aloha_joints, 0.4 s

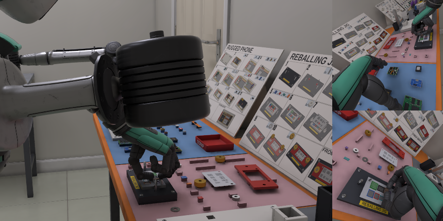R joints 120 25 -101 129 57 -93 113, 445 6 20, 3 0 -100, 99 -12 3, 0, tips 17 35 106, 18 57 108, 6 43 69, -10 41 61, -21 40 55. L joints 113 97 -90 111 132 -60 -44, 478 321 89, 0 -30 -96, -63 75 -23, 96, tips 15 12 123, 21 -106 124, 4 -106 125, -13 -107 122, -28 -104 102. Torso joints 98. Base. Camera 276 -734 335, 24 95 -21, 97 -25 0
[1.975, 1.693, -1.572, 1.933, 2.307, -1.056, -0.766, 1.00, 0.015, 0.012, 0.123, 0.021, -0.106, 0.124, 0.004, -0.106, 0.125, -0.013, -0.107, 0.122, -0.028, -0.104, 0.102, 2.093, 0.428, -1.766, 2.255, 0.990, -1.632, 1.969, 0.00, 0.017, 0.035, 0.106, 0.018, 0.057, 0.108, 0.006, 0.043, 0.069, -0.010, 0.041, 0.061, -0.021, 0.040, 0.055, 0.098, 0.000, 0.000, 0.000]

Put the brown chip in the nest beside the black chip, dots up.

[1.975, 1.693, -1.572, 1.933, 2.307, -1.056, -0.766, 1.00, 0.015, 0.012, 0.123, 0.021, -0.106, 0.124, 0.004, -0.106, 0.125, -0.013, -0.107, 0.122, -0.028, -0.104, 0.102, 2.090, 0.426, -1.769, 2.253, 0.986, -1.632, 1.972, 0.00, 0.017, 0.037, 0.106, 0.018, 0.055, 0.107, 0.006, 0.043, 0.069, -0.010, 0.041, 0.060, -0.021, 0.040, 0.055, 0.098, 0.000, 0.000, 0.000]
